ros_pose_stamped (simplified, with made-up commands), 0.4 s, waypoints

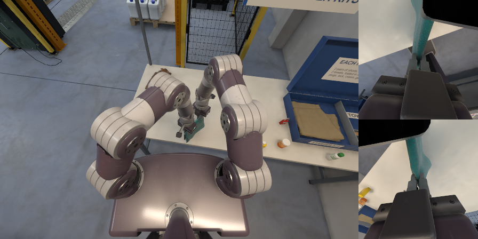R 440 -133 960, -6 -6 -100, 62 78 -9, 10. L 340 -50 961, -4 -7 -100, -63 -78 8, 11. Base. Head 0 62. Camera 7 -1 1751, 47 0 -88, 0 -100 0
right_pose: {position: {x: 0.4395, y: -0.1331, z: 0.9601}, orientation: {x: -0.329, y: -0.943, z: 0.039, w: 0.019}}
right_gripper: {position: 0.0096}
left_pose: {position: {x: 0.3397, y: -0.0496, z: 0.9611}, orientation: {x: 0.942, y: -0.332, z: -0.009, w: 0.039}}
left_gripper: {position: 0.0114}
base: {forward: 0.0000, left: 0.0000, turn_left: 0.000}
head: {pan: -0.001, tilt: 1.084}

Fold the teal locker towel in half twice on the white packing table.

right_pose: {position: {x: 0.4190, y: -0.1237, z: 0.9620}, orientation: {x: -0.421, y: -0.905, z: 0.061, w: 0.032}}
right_gripper: {position: 0.0054}
left_pose: {position: {x: 0.3379, y: -0.0197, z: 0.9627}, orientation: {x: 0.904, y: -0.423, z: -0.024, w: 0.053}}
left_gripper: {position: 0.0073}
base: {forward: 0.0005, left: 0.0001, turn_left: 0.000}
